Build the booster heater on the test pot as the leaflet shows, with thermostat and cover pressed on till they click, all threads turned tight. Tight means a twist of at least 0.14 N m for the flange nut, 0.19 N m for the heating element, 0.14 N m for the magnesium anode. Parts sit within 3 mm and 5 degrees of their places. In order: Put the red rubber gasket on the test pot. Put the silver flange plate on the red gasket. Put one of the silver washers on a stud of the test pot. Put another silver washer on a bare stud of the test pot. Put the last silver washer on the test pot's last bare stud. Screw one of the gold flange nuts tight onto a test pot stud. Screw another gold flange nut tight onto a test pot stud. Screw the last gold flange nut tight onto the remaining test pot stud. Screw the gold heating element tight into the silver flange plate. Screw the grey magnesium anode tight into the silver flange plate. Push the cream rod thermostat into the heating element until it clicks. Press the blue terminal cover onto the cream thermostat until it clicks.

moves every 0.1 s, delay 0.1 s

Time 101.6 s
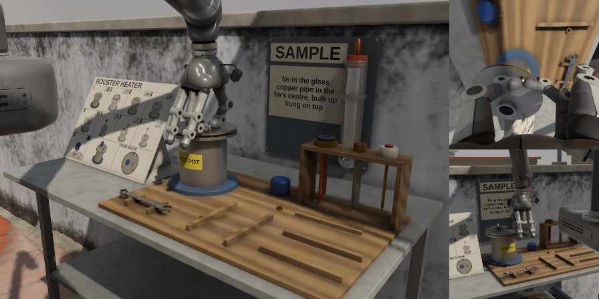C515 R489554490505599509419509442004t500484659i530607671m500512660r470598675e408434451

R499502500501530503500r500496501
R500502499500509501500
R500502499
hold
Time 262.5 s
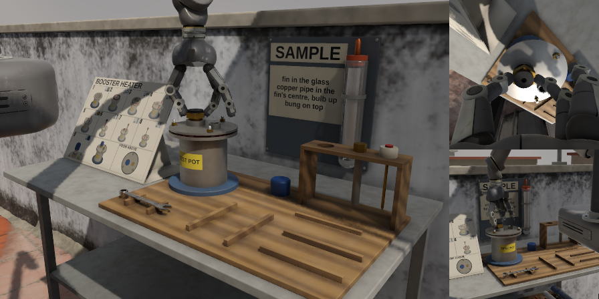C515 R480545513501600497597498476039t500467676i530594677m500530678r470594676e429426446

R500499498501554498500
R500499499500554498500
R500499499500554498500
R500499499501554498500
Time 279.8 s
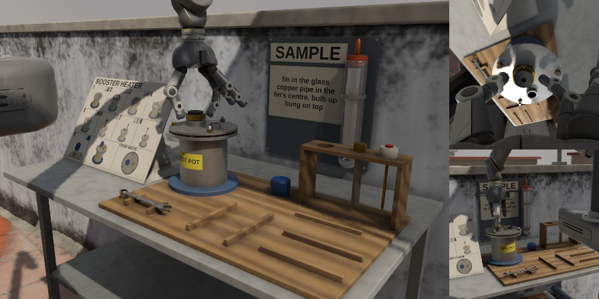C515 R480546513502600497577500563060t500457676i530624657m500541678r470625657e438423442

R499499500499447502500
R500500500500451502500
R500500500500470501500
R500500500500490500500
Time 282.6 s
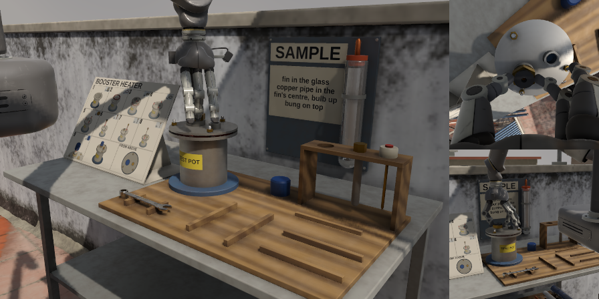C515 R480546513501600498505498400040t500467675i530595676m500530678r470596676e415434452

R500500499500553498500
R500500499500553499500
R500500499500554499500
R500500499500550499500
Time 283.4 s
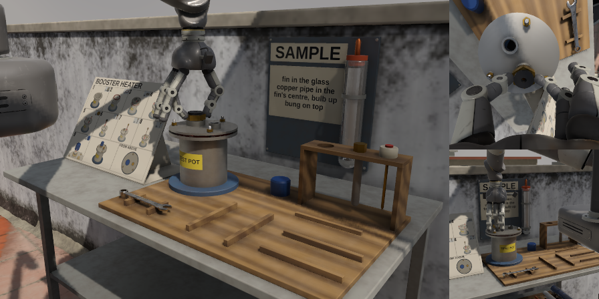C515 R480546513501600497408500460040t500467675i530594676m500530678r470594677e406446456

Rt500514496m500476492e497503501
Rt500505499m500492498
R500500499500498500500t500499500m500501500e497504501
R500500499500495500500t500498500m500502500e498503501
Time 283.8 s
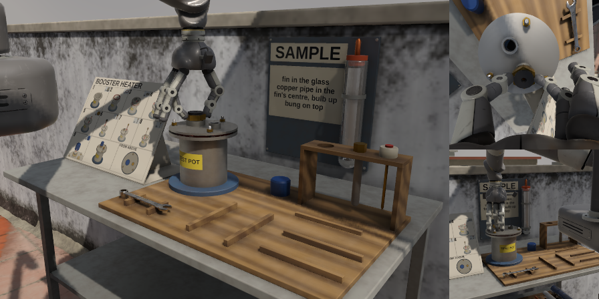C515 R479546513502600497409500460041t500466676i530594676m500531678r470594677e404447457

R500500499500490501500t500497500m500503500
R500500499499472501500t500496500m500504500
R500500499499452501500t500491500i500515492m500508500r500515492
R500500500499444502500i500520489r500522487
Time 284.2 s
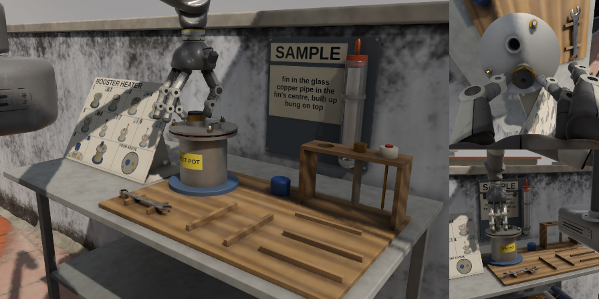C515 R480546512502600497426499432049t500462676i530595676m500535679r470595676e407442455

R500499500499444502500t500495500i500523486r500522486
R501499500500443502500t500499500i500515489r500515489
R501499500500443502500i500510492r500509493
R501499500499444502500i500506495r500506495
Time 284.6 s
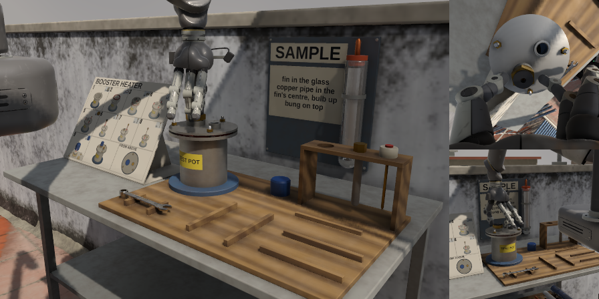C515 R480546512501600497506497400060t500457676i530620661m500540678r470620661e416434452

R500500500499444502500
R500500500500444502500i500501499
R500499500500444502500r500501499
R500499500499443501500
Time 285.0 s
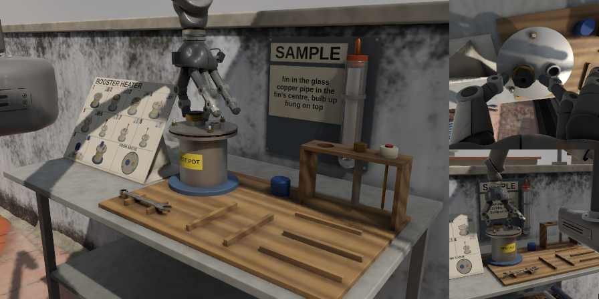C515 R480546513501600497580497440060t500457676i530624658m500540678r470624658e425428448

R500500501499443501500i500502498e516493493
R500500500499444502500
R500500500500448502500
R501499500500468501500
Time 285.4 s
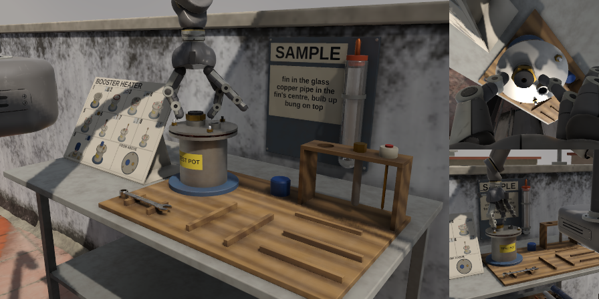C515 R480546513502600497597499523060t500457676i530623659m500540678r470625657e433425444

hold
hold
hold
R500500499500501501500t500504500i500502498m500495499
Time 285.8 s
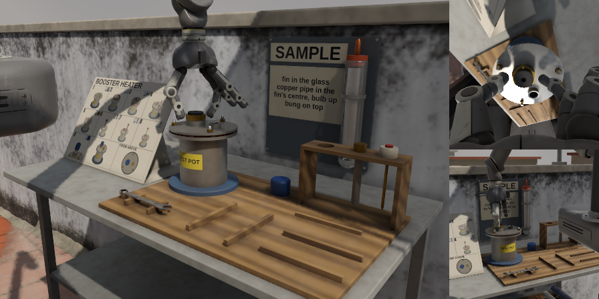C515 R480546513502600497591499540060t500457676i530623659m500540678r470625657e434424444

Rt500512500m500487499
R500500500500501500500m500488500
R500500500500502500500t500512500m500490500
R500500500500503500500t500503499i500502498m500493498r500498501
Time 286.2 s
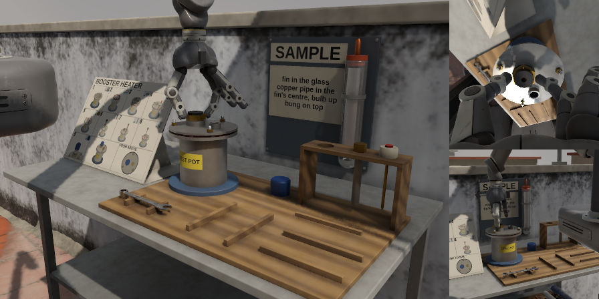C515 R480546513501600497592500539043t500465676i530622659m500531678r470625657e434425444

R500500500500507500500t500510496i500498501m500481493r500494505
R500501500500526500500t500518494i500495504m500470488r500493506
R499500499500546499500t500519494i500493506r500492506
R499500499501554498500t500521493i500494504m500469488r500492506
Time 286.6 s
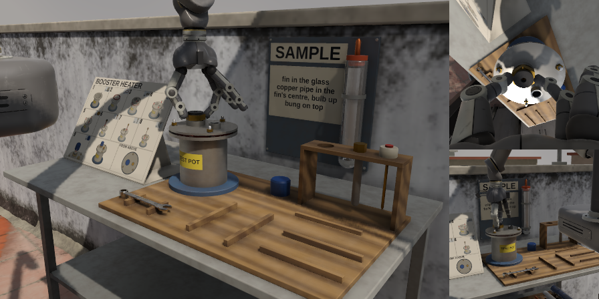C515 R480546513500600497599500511040t500466675i530615665m500530677r470619662e430426446

R500500499501556498500t500521494i500496503r500492506
R500500499500556498500i500496503m500468488r500492505e477511509
R500500499500555498500i500495503r500492505
R500499499500555498500i500498502r500492505
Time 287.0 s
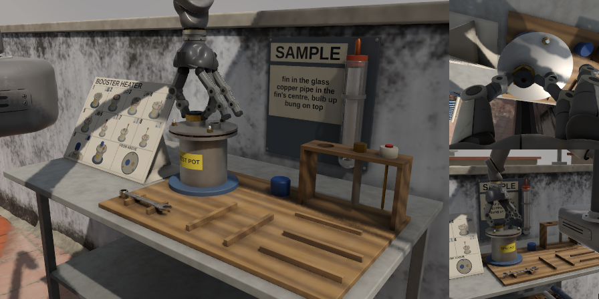C515 R480547513501600497573498432040t500467675i530610669m500530678r470608669e421430449

R500499499500553498500i500499500r500492505
R500500499500541498500i500497502r500492504
R500499499500529499500i500495503
R500499499500523499500i500495503r500496502
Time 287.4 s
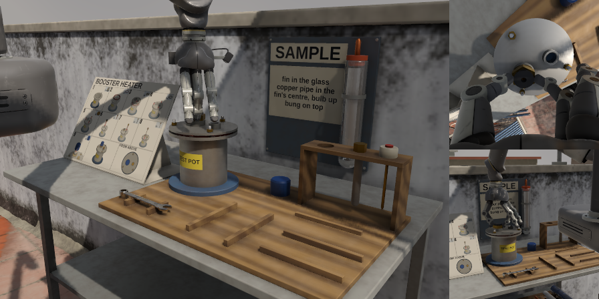C515 R479547513501600498511498401040t500467675i530606671m500530678r470599675e415435452

R500499499499522499500i500498501r500497501
R500499499499522499500i500498501
R500500499500521499500
R500499499500514500500
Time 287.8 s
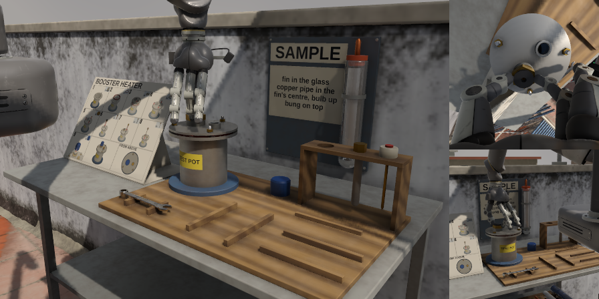C515 R479547513501600497478498402040t500466675i530602674m500530678r470595676e412437453

hold
R501500499
hold
Rt500516496i500499500m500475492
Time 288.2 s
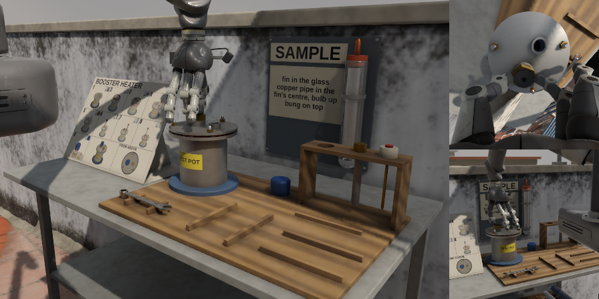C515 R479546513501600498472498404040t500466675i530601674m500530678r470595676e412438453

Rt500505499m500491498
Rt500499500i500501500m500501500
Rt500498500m500502500
Rt500497500m500503500
Rt500497500m500504500
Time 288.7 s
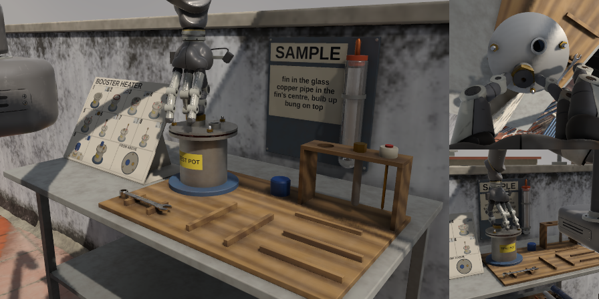C515 R479546513501600497470498405046t500463676i530602674m500532678r470595676e412438453

Rt500490500i500509494m500510500r500514493
Rt500489500i500510493r500517491
Rt500495500i500516488r500517490
Ri500515489r500516489
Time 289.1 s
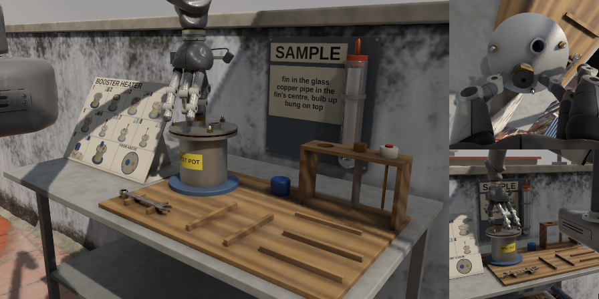C515 R480547512501600497470498405064t500454676i530612667m500541678r470610668e412438454

Ri500511491r500513490
Ri500506495r500509493
R500497500i500503497
R500486500500498500500r500502498
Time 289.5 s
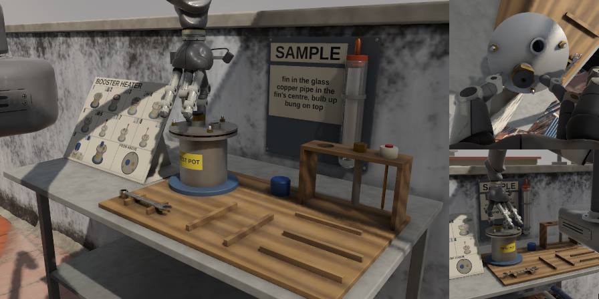C515 R480546512501600497470498405064t500455676i530623658m500542678r470624658e412438453

R504476498500494500500
R519479489500480501500
R537488479500467501500r500501499
R549496474500464501500
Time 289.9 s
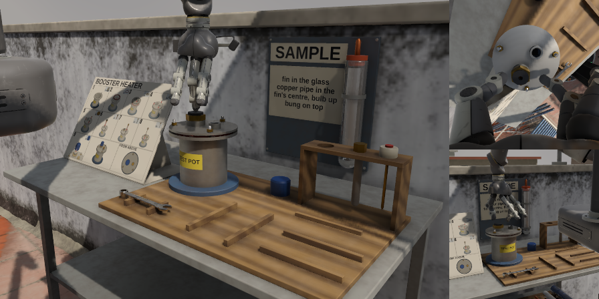C515 R488538508501600497499497400064t500455676i530624657m500542678r470624657e419430450

R552499471500465502500
R552501470500467501500
R552503470501469501500e540497490
R552504470501469501500
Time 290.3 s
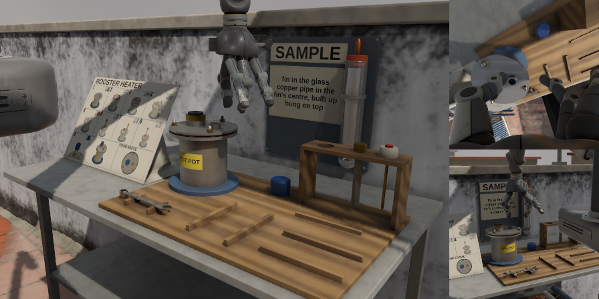C515 R511539495500600498549498413064t500455676i530624657m500542678r470624657e438427445

R552504470500470500500
R552504470500470500500
R552505470501470501500
R552506471501470501500
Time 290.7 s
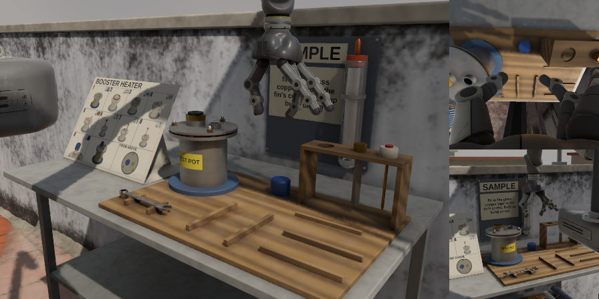C515 R534541482500600499583500444064t500455676i530624657m500542678r470624657e457429439

R552506471501470500500
R551507471501469500500
R551507470501468500500
R550508471501466500500
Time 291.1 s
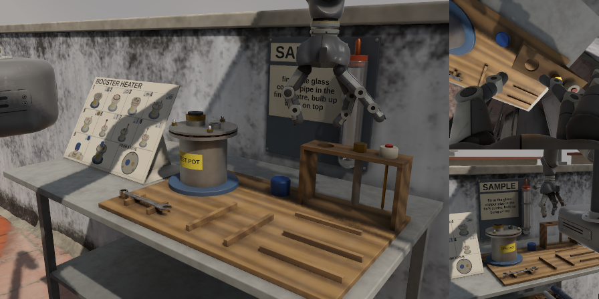C515 R557544469499600499599501490064t500455676i530624657m500542678r470624657e476435430

R546508474501466500500
R532506482501472499500
R517504490501480499500
R506502497500489499500
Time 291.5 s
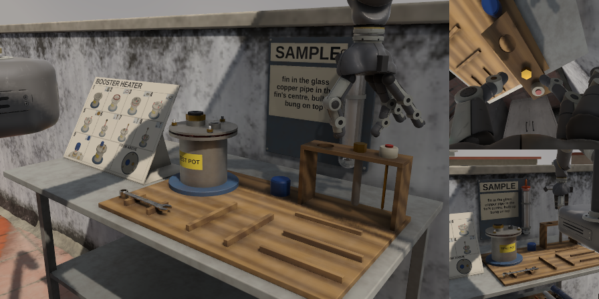C515 R572547460499600500595501532064t500455676i530624657m500542678r470624657e488443422

hold
hold
hold
R500506500t500504500m500496500
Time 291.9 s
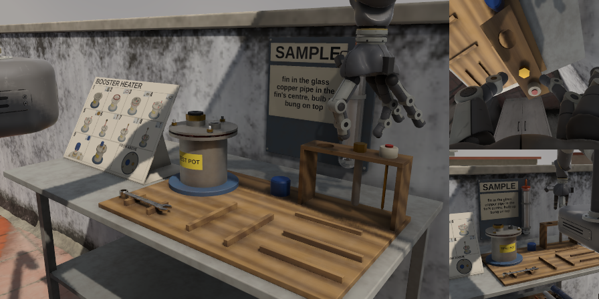C515 R572547460500600500594500535064t500455676i530624657m500542678r470624657e488443422

R500514500500501500500t500512500m500488500
R500517500t500512500m500488500
R500514500t500502500m500497500
R500507500t500509498i500496503m500487497r500496503
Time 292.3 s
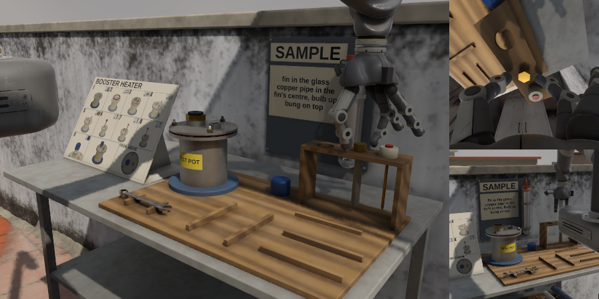C515 R572553460499600500594501534044t500464676i530624657m500532678r470624657e490446423

Rt500502500i500501500m500497500r500501500
Rt500510498i500497503m500487497r500497503
Rt500501501i500502499m500503501r500502498
Rt500502501m500499501
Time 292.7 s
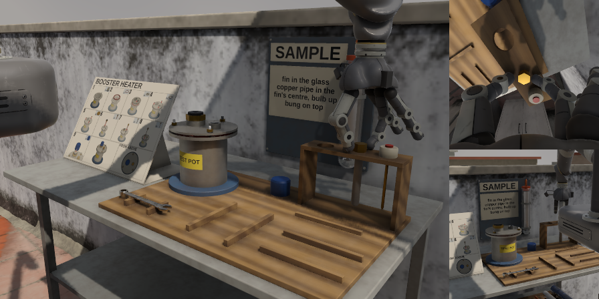C515 R572554460500600500594501534029t500470675i530623659m500523676r470623659e490446423

Rt500508501m500493502
Rt500511501
Rt500511500m500495500
Rt500501499m500498499
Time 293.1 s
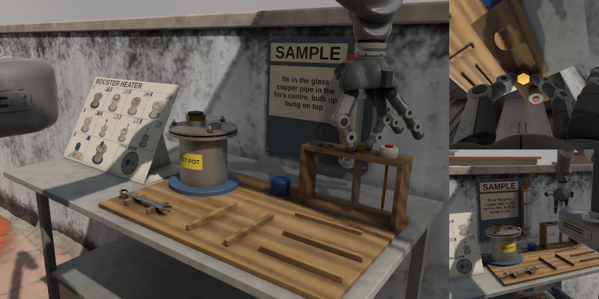C515 R572553460500600500594500534020t500477677i530625657m500520679r470624657e490446423

Rt500504498i500498501m500489496r500498502
Rt500509496i500495505m500480492r500496504
Rt500514495i500493506m500476490r500493506
Rt500514494i500492506r500492506
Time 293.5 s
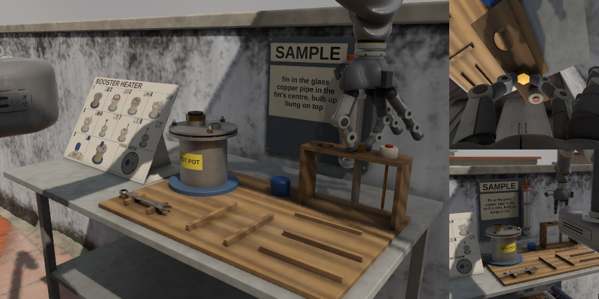C515 R572554460500600500594501534018t500477676i530620661m500518678r470621660e490446423

Rt500515494i500492506r500492506
Ri500492506r500492506
Rt500514495i500492505m500477490r500492505
Ri500492505r500492505
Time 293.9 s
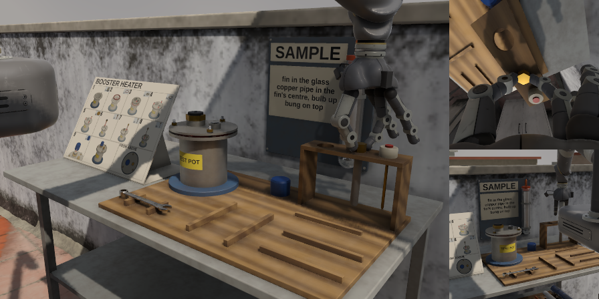C515 R572554460500600500594500534018t500477676i530610668m500518678r470610668e490446423

R500497500i500492505r500492505
R500485500i500492505r500492505
R500469500i500493504r500492504
R499455500r500492504
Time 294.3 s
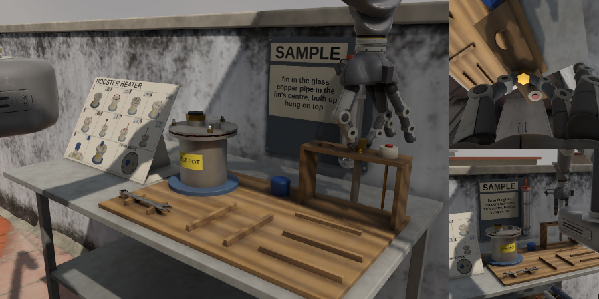C515 R573547460500600500594500534018t500477676i530601674m500518678r470601673e488443422

R499450499
R500448500
R497449501i500498501r500498501
R482458509500499500500
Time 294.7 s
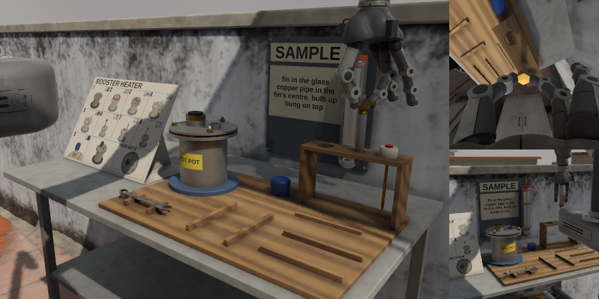C515 R572525460500600500594500534018t500477676i530598675m500518678r470595676e484434419

R466469518500496500500
R454478524500484500500e468471507
R450485526499471500500e468472504
R449489527499463501500e472475500
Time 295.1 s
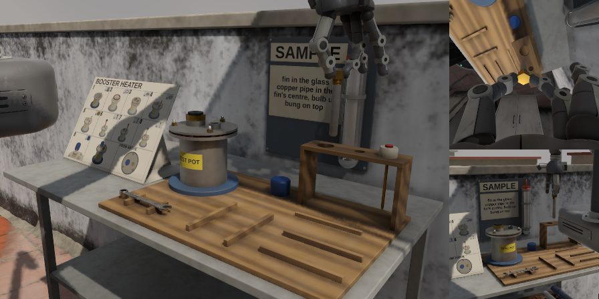C515 R554514470501600500583499556018t500477676i530597676m500518678r470595676e471420421

R449490527499460501500
R449491527499459500500
R448492527500459500500
R448493527500460501500
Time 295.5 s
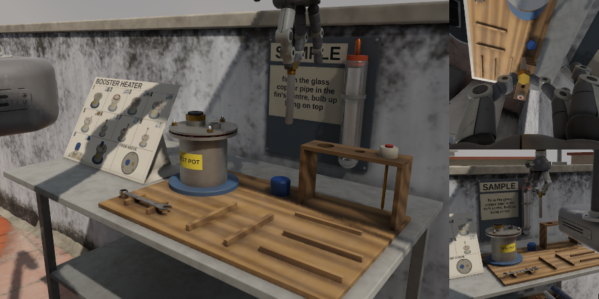C515 R531510482501600500534500594018t500477676i530597676m500518678r470595676e460411419

R448494527499461501500
R449495527499464500500
R448496527500469500500
R450499526500482501500
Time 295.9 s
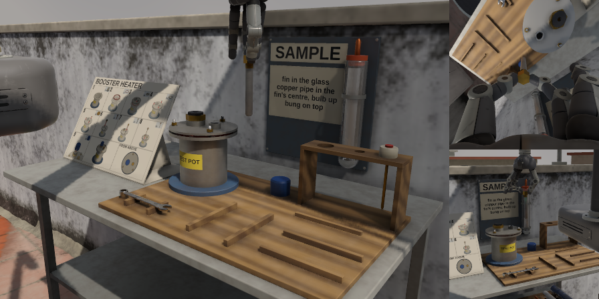C515 R508508494501600500479500598018t500477676i530597676m500518678r470595676e452406419

R454502524500494501500
R468508518
R482511509500500500500
R494508503
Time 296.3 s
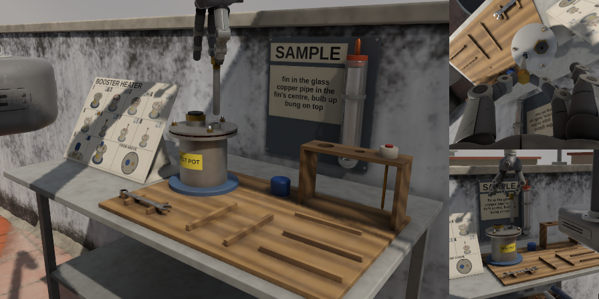C515 R493511502501600499473501596018t500477676i530597676m500518678r470595676e447406422

R499502500
hold
hold
R501503500501500501500
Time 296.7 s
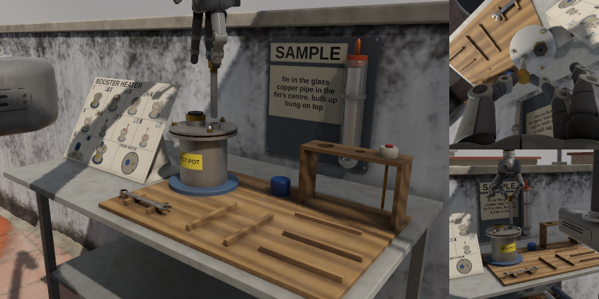C515 R492512502501600500473501596018t500477676i530597676m500518678r470595676e447407422

R502508500
R502511500501500501500
R500513500
R500520500
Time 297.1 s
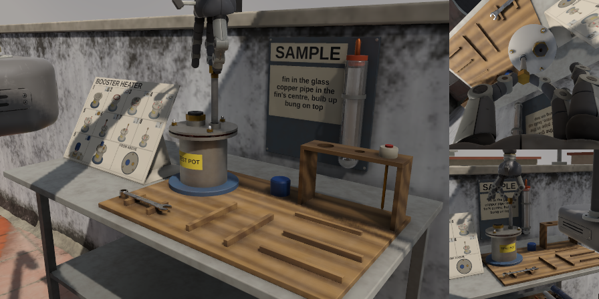C515 R493517502499600501473499596018t500477676i530597676m500518678r470595676e449408423

R500527500
R500532500
R500533500
R500533500
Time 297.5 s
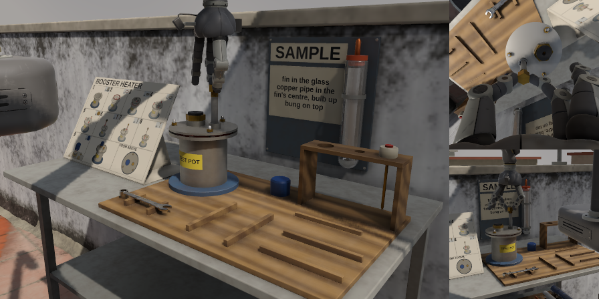C515 R493531503499600501473499596018t500477676i530597676m500518678r470595676e452412427

R500532499
R500526499
R500519499
R500513500
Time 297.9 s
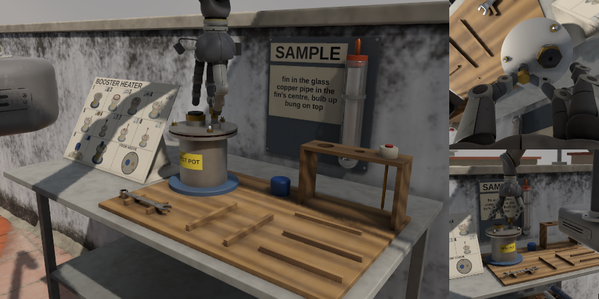C515 R493543502499600501473499596018t500477676i530597676m500518678r470595676e454417431

R500509500
R500504500
hold
hold
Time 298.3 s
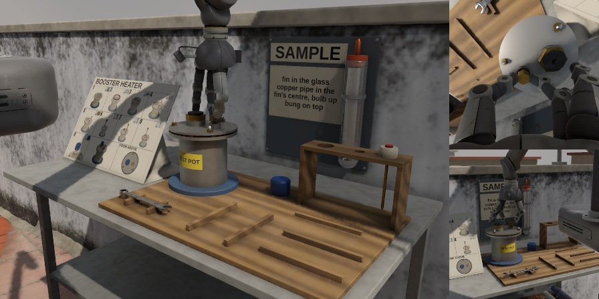C515 R493545502499600501473499596018t500477676i530597676m500518678r470595676e454418432

R500500500501523501500e492500504
R500500499501546502500
R500500499500554502500
R500500500499554502500
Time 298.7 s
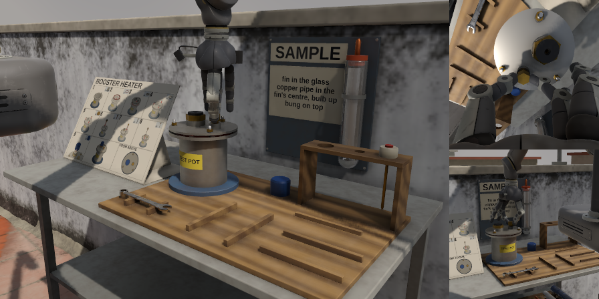C515 R493545502498600503528498596018t500477676i530597676m500518678r470595676e450418434

R500500500499554502500
R500500500499554501500
R499500500499554501500
R499500500499554501500
